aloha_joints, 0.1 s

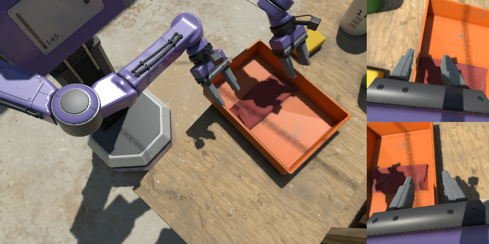R joints 77 -16 80 76 -4 108 66, 495 182 987, 75 -4 -66, -5 -100 1, 55. L joints 109 75 47 103 50 29 36, 597 398 972, 70 -8 -71, -12 -99 0, 55. Torso joints 835. Camera 654 -140 1683, -26 23 -94, 74 67 -4
[1.902, 1.314, 0.820, 1.792, 0.864, 0.510, 0.627, 0.58, 1.342, -0.275, 1.392, 1.331, -0.068, 1.892, 1.154, 0.59, 0.835]

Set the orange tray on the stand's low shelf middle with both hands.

[1.752, 1.322, 0.927, 1.729, 0.579, 0.328, 0.938, 0.60, 1.344, -0.310, 1.299, 1.338, -0.158, 1.981, 1.257, 0.60, 0.835]
